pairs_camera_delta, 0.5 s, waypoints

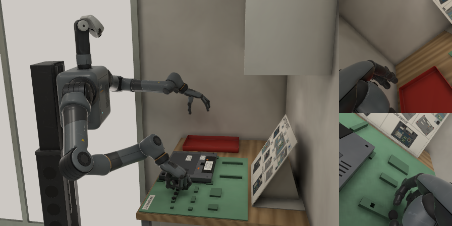R 35 320 1475, 2 97 24, 93 7 -35, 13, tips 18 26 107, 26 67 109, 6 44 75, -13 40 66. L 165 -16 2008, 21 94 28, -98 20 7, 85, tips 17 4 124, 28 -97 125, 6 -98 125, -17 -97 121. Base. Camera 666, -3 -97 -23

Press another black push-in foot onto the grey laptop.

R: position x=+0 y=+0 z=+0 rotation rx=+0.0 ry=+0.0 rz=-0.1 grip=-8 thumb thumb_x=+0 thumb_y=+5 thumb_z=+0 index index_x=+0 index_y=-7 index_z=+0 middle middle_x=+0 middle_y=+0 middle_z=+0 ring ring_x=+0 ring_y=+0 ring_z=+0 | L: position x=+0 y=+0 z=+0 grip=-1 thumb thumb_x=+1 thumb_y=+0 thumb_z=+0 index index_x=+0 index_y=-1 index_z=+0 middle middle_x=+0 middle_y=+0 middle_z=+0 ring ring_x=-1 ring_y=-1 ring_z=+0 | base forward=+0 left=+0 turn_left=+0.0
